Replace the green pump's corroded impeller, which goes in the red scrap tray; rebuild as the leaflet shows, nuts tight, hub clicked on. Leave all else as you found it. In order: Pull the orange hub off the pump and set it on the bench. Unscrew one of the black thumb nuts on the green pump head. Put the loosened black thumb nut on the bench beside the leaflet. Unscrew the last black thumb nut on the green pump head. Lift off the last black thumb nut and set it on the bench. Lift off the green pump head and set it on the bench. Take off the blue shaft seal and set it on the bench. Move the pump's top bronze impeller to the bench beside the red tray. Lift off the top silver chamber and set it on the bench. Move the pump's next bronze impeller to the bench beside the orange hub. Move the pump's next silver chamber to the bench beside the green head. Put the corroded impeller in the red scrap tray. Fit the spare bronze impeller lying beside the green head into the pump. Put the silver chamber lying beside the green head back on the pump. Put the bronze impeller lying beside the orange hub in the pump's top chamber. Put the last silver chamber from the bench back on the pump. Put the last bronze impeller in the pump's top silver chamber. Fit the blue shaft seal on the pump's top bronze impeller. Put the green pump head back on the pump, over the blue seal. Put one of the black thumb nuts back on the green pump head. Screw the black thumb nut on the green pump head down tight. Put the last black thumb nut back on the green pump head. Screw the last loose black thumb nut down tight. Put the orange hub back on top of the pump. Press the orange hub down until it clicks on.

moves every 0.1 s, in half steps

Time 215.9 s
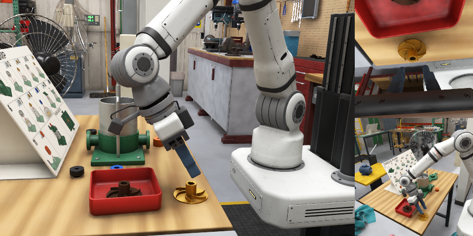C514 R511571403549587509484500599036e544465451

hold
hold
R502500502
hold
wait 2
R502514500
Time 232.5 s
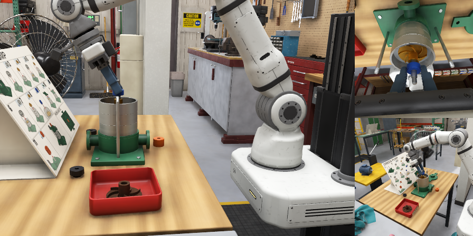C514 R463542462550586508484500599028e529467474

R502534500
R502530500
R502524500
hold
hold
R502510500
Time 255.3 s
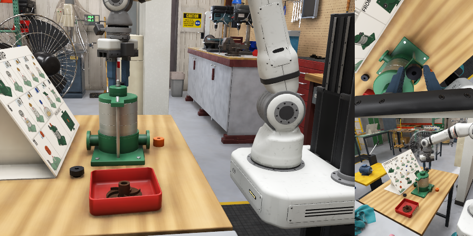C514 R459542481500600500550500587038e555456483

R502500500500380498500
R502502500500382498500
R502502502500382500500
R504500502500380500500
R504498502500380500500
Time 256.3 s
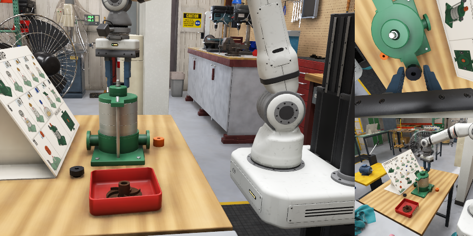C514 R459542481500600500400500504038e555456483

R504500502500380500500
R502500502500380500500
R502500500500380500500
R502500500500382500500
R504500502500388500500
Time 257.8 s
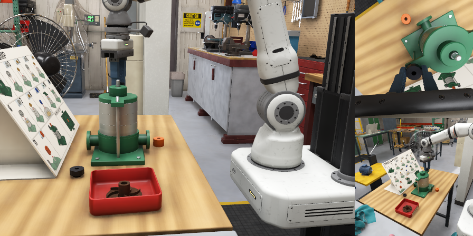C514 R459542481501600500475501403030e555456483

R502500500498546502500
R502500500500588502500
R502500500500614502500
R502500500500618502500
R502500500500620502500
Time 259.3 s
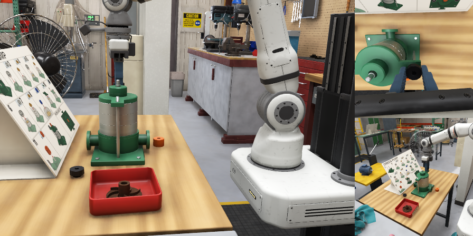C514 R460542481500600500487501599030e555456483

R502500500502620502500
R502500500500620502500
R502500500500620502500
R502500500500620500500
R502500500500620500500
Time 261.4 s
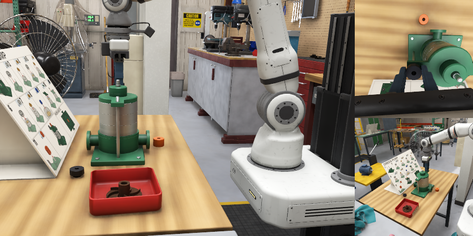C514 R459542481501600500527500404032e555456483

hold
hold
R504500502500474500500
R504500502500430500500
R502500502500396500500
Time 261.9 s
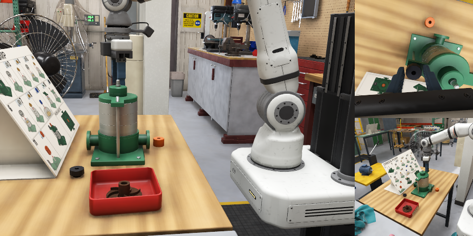C514 R459542481501600500554500416038e555456483

R502500500500384500500
R502502500500382500500
R504502500500380500500
R504500502500380500500
R502500502500380500500
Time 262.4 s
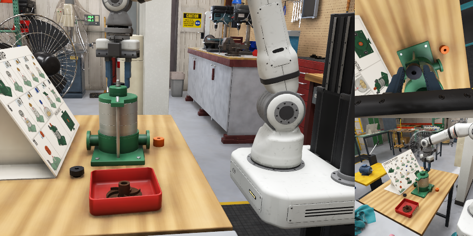C514 R459542481500600500600500492038e555456483

R502500502500380500500
R502500502500380500500
R504500500500382500500
R504500500500382500500
R502502500500380498500
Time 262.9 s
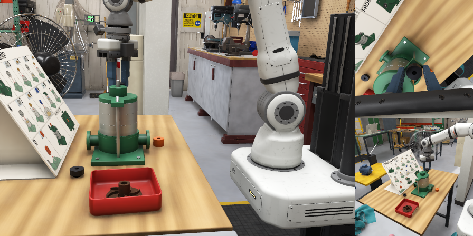C514 R459542481500600500550500587038e555456483

R502500502500380498500
R502500502500380500500
R504500502500382500500
R504500500500382500500
R502502500500380500500
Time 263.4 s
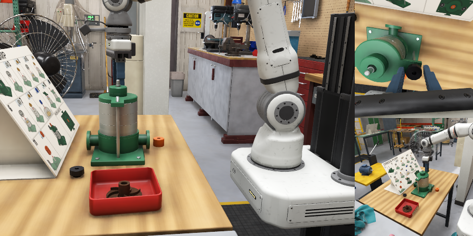C514 R459542481500600500452500588038e555456483

R502500500500380500500
R504500502500380500500
R502500502500380500500
R502502502500380500500
R502500500500382500500
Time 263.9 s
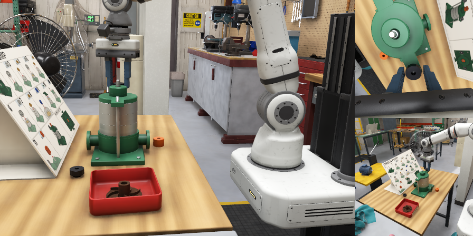C514 R459542481500600500400500503038e555456483

R504500500500382500500
R504500500500380500500
R504500502500380500500
R502500502500380500500
R502500502500380500500
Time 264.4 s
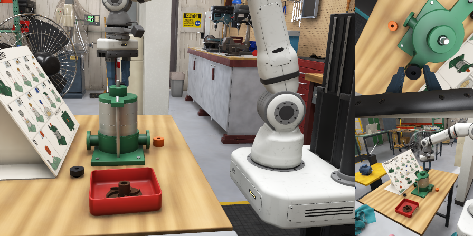C514 R459542481500600500445500416038e555456483

R502502500500406500500
R502502500500450500500
hold
hold
R504500502500500500462
hold
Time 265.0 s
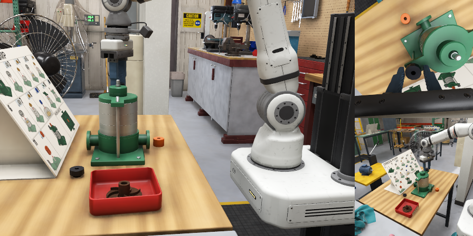C514 R459542481501600500475500403038e554456483

hold
hold
hold
hold
R502500500500524502500
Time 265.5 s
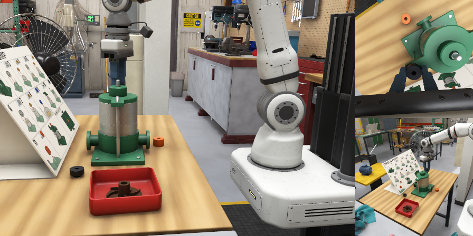C514 R459542481501600500475500403030e554456483

R502500500500568502500
R502500500500604502500
R502500500500618502500
R502500500500620502500
R502500500500620502500
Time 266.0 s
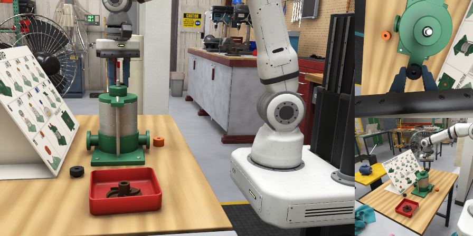C514 R459542481500600500409500459030e555456483

R502500498500620502500
R502500498500620502500
R502500498500620502500
R502500498500620502500
R502500498500620502500
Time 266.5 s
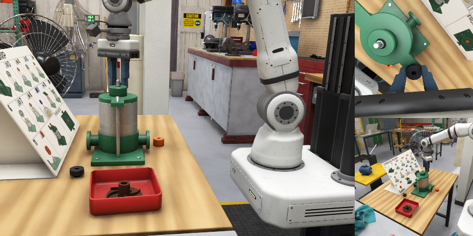C514 R460542481501600500413501549030e555456483

R502500498500620502500
R502500500500620502500
R502500500500620502500
R500500500500620502500
R500500500502618502500
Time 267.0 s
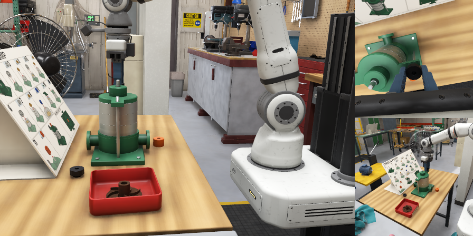C514 R460542481501600499497501600030e555456483

R500500500502618502500
R500500500502620502500
R500500500502620502500
R502500500502620502500
R502500500500620502500
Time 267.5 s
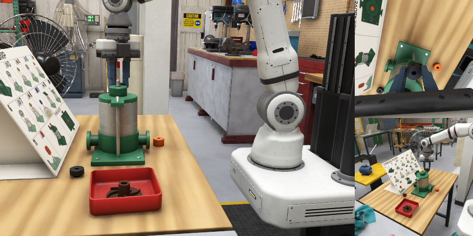C514 R460543481500600500584500554030e555456483

R502500500500620500500
R502500500500620500500
R502500500500620502500
R502500500500620502500
R502500500500618502500
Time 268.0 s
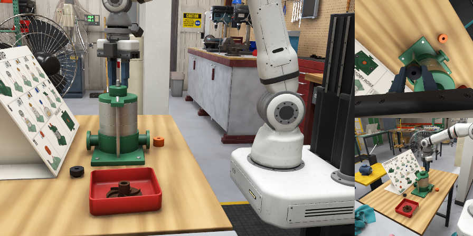C514 R459543481500600500590500456030e555456483

R502500500500618502500
R502500500500620502500
R502500500500596502500
R502500500500552502500
hold
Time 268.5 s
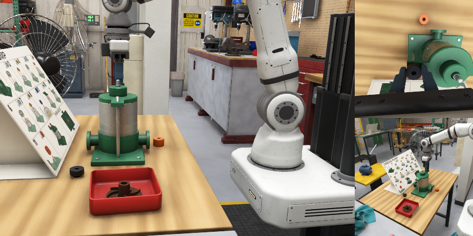C514 R459543481500600500527499404030e554456483

hold
hold
R502500500500500500510
R502500500500500500508
hold
R504500502502498502500
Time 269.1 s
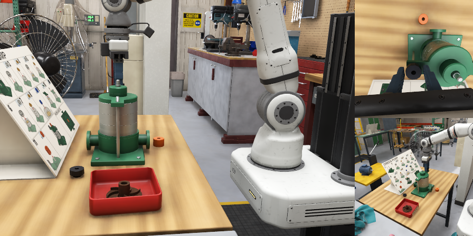C514 R459543481501600499526499404038e554456483

R504500502500474502500
R504500500500432500500
R502500502500396500500
R502500500500382500500
R502500502500380500500
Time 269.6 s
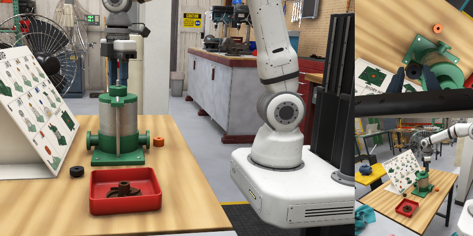C514 R459542481500600500577500436038e555456483

R504502502500380500500
R502502502500382500500
R504500500500382500500
R502500500500380500500
R502500500500380500500
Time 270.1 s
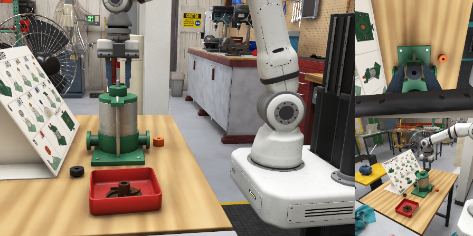C514 R459543481500600500595500532038e555456483

R502500502500380500500
R504500502500382500500
R504500502500380500500
R502500500500380500500
R502500500502380500500
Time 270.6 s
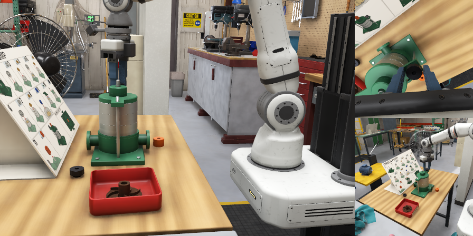C514 R459542481500600500531500595038e555456483

R504502500502382500500
R504500502500382500500
R502500502500380498500
R502500502500380500500
R502502500500380500500
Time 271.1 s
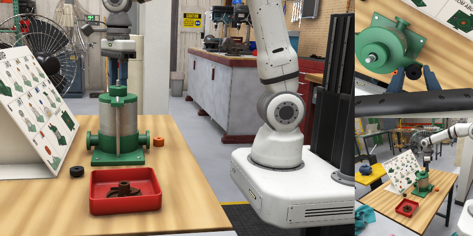C514 R459543481500600500427500568038e555456483

R504500500500382500500
R502500502500380500500
R502500500500380500500
R502500502500380500500
R504502500500382500500
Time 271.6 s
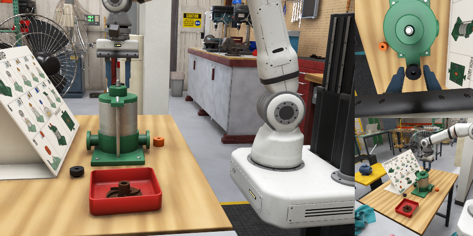C514 R459542481500600500404500473038e554456483

R504502502500382500500
R504500502500380500500
R502500502500380500500
R502500500500404500500
R502500500500448500500
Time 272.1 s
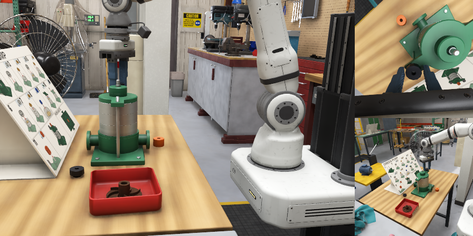C514 R459543481501600500469500405038e554456483

hold
hold
R504500502500502500462
hold
hold
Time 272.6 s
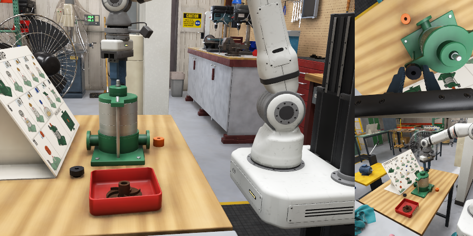C514 R459542481501600500475500403035e554456483

R502502500
hold
hold
R502502500500524502500
R502502500500568502500
R502502500500604502500
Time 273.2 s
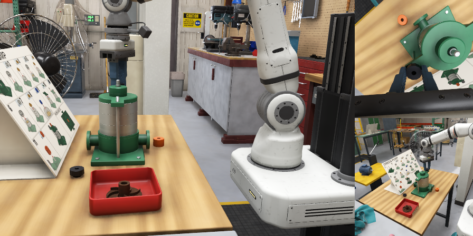C514 R459542481500600500457500410030e555456483

R502502500500618502500
R502502500500620502500
R502502500500620502500
R502502500500620502500
R502502500500618502500
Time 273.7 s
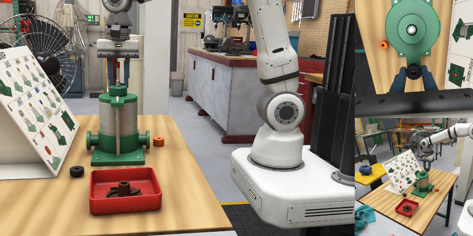C514 R459543481501600500401501490030e554456483

R502502500500618502500
R502502500500620502500
R502502500500620502500
R502502500500620502500
R502502500500620502500
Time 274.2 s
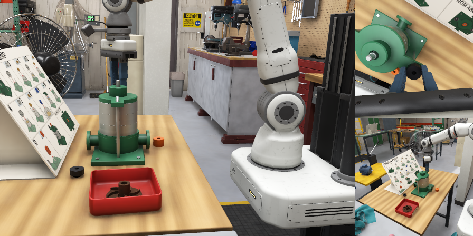C514 R460543481501600500440501580030e554456483

R502502500500620502500
R502502500502618502500
R502502500502618502500
R502502500502620502500
R502502500500620502500
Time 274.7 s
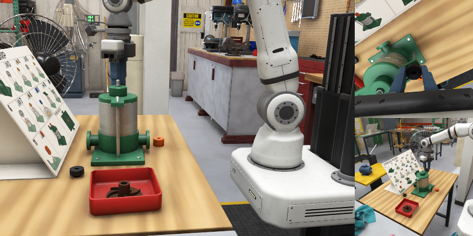C514 R460543481500600500537500593030e555456483

R502502500500620502500
R502502500500620500500
R502502500500620500500
R502502500500620500500
R502502500500620500500
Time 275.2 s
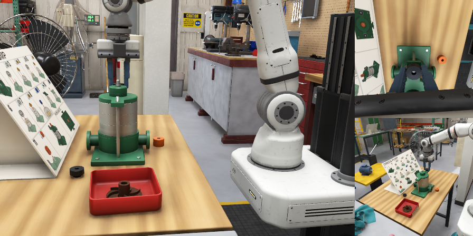C514 R459543481500600500599500516030e555456483

R502502500500620500500
R502502500500620500500
R502502500500620500500
R502502500500618500500
R502502500500618500500
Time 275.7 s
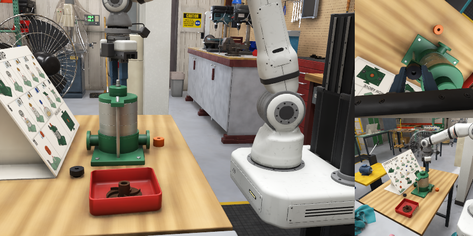C514 R459543481500600500565499424030e554456483

R502502500500594500500
R502502500500552500500
hold
hold
hold
R502502500500500500510
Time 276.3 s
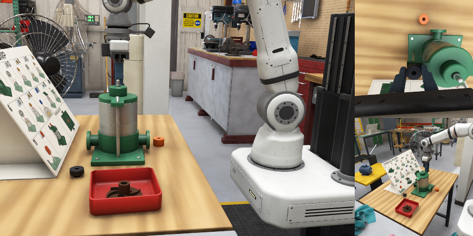C514 R459543481500600500527499404030e554456483

R502502500500500500508
hold
hold
R504498502500474500500
R504500502500432500500
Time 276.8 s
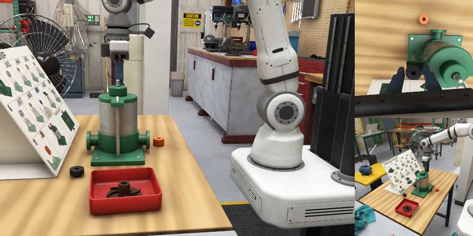C514 R459543481501600500532499405038e554456483

R502500502500396500500
R502500500500382500500
R502500500500380500500
R504500500500382500500
R504500502500382500500
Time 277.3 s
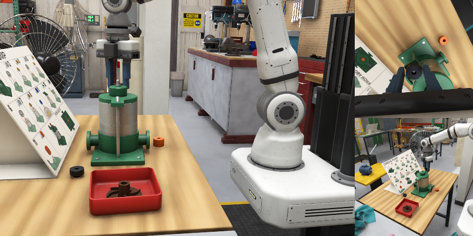C514 R459543481501600500596500472038e554456483

R502500502500380500500
R502500502500380500500
R502502502500380500500
R504502500500382500500
R504500500500382500500
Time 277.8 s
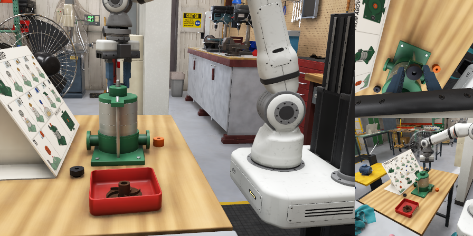C514 R459543481500600500574500567038e555456483

R502500500500380500500
R502500502500380500500
R502500502500380498500
R504500502500380498500
R502500500500380500500
